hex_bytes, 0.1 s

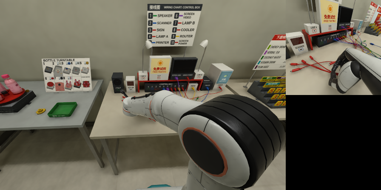R -31 578 597, -29 86 41, 81 0 58, 0, tips 24 55 156, 27 73 157, 9 64 89, -15 61 80, -31 59 72. Base. Head -3 37. Camera 622, 0 60 80, 100 0 0

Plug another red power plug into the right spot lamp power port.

7EE7A282E7E5802824FF0800800800800800800800800800800800800800800800800800800800800
